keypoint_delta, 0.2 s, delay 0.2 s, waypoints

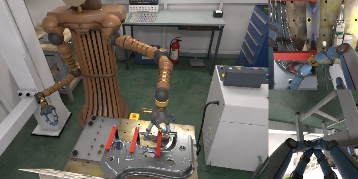R -767 1239 1143, 51 58 -64, 74 -67 -2, 6, tips 0 -14 178, 11 -2 179, 1 11 178, -10 -1 179. L 112 940 784, 0 100 0, -56 0 83, 21, tips 0 20 163, 116 0 177, -1 -21 163, -116 0 177. Base. Camera 1233, -3 62 79, 100 5 0

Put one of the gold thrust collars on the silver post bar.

R499501500505495500496503500t500502499i496499498m500496498r504501498 L500513500508501488492501512t500496497i501500499m500507496r500500500 B500500500
